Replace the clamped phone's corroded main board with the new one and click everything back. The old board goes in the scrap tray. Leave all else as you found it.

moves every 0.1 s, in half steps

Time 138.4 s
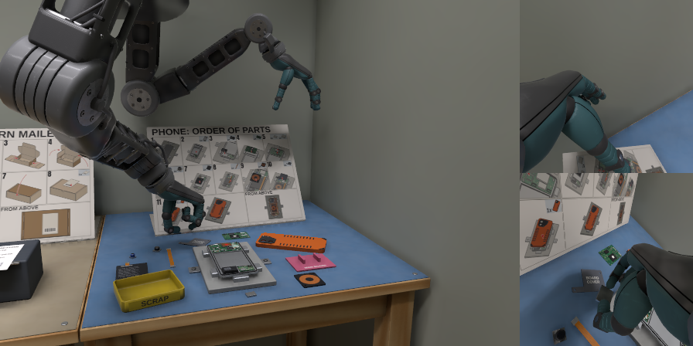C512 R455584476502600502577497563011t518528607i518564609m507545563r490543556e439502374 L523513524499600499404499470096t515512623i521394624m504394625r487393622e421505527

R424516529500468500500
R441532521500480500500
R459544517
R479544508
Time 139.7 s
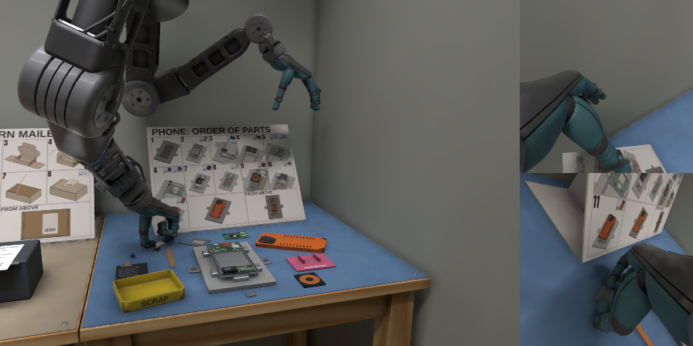C512 R441595481502600502567497574012t518527607i518564609m507545563r490543556e439503383 L523513524499600499404499470096t515512623i521394624m504394625r487393622e421505527

Rt500494500i499506500
Rt499494500i498508500m500499505r500498504
Ri499508500m500500506r500499505
Rt499497500i499505500m500500506r500500506
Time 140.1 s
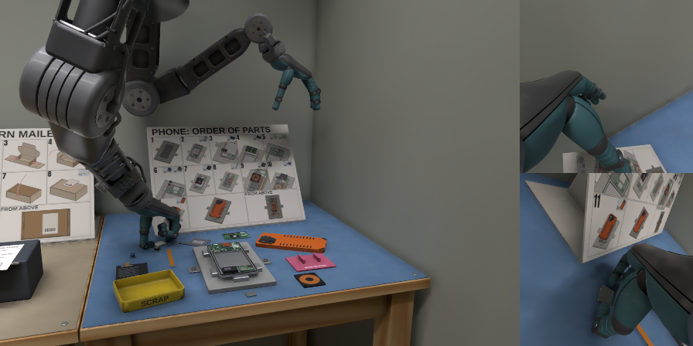C512 R441595481502600502567497574020t517522606i517570608m507544567r490541559e440503383 L523513524499600499404499471096t515512623i521394624m504394625r487393622e421505527

R501500496t499498500m500500506r500499506
R501484496t499500500i500499500m500499506r500498506
R504466495t500504500i501495499m500499502r500499502
R514454494500494500500t501507499i501492498m500500497r500500497e505498464
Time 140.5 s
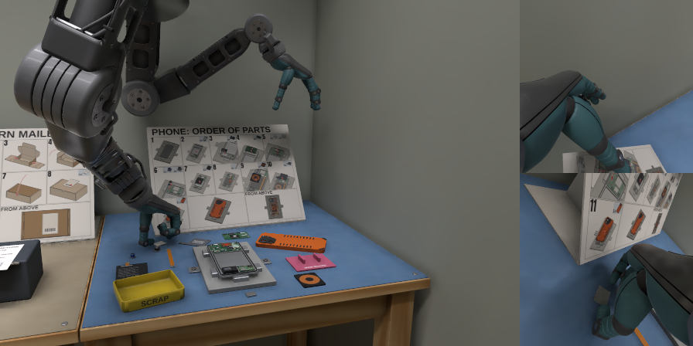C512 R441592481502600502567498574020t516522606i517570607m507544573r490540565e439502381 L524513524499600499404499471096t515512623i521394624m504394625r487393622e421506527

R528454490500486500500t501505499i501495499m500500497r500500497
R543464484500476500500t500499500i499503501m500500502r500500502
R548478481500466500500
R552490481500462500500
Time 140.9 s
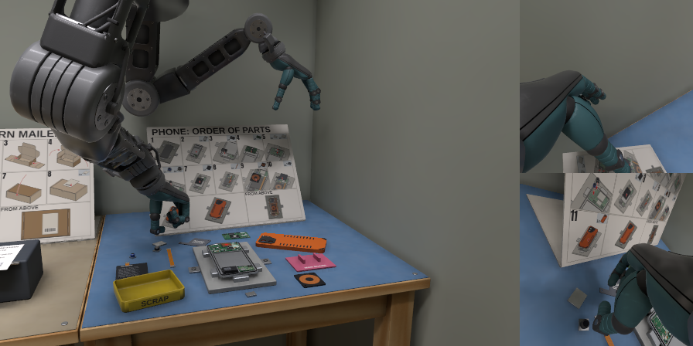C512 R449584478501600502554498584017t517525606i517569607m507544573r490540565e445503371 L523513524499600499404499471096t515512623i521394624m504394625r487393622e421505527

R552494481500462500500r500500501
R552498481499462502500
R552500481499460502500t500499500i500501500
R552500481500460500500
